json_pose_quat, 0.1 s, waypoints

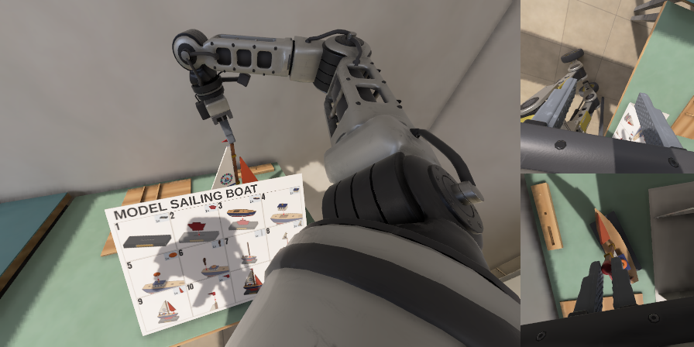R 413 -386 1124, -13 -22 -97, -82 57 -2, 12. L 338 273 1173, 0 0 -100, 84 -55 0, 69. Base. Head -55 39. Camera 87 -69 1352, 45 -64 -63, -82 -57 0
{"right": {"position": [0.413, -0.386, 1.124], "rotation": [0.109, 0.460, -0.878, 0.069], "gripper": 0.012}, "left": {"position": [0.338, 0.273, 1.173], "rotation": [0.001, 0.880, 0.476, -0.001], "gripper": 0.069}, "base": [0.000, 0.000, 0.000], "head": [-0.962, 0.680]}

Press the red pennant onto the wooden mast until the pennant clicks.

{"right": {"position": [0.413, -0.389, 1.105], "rotation": [0.116, 0.462, -0.877, 0.066], "gripper": 0.000}, "left": {"position": [0.340, 0.272, 1.173], "rotation": [0.005, 0.880, 0.474, -0.007]}, "head": [-0.960, 0.680]}
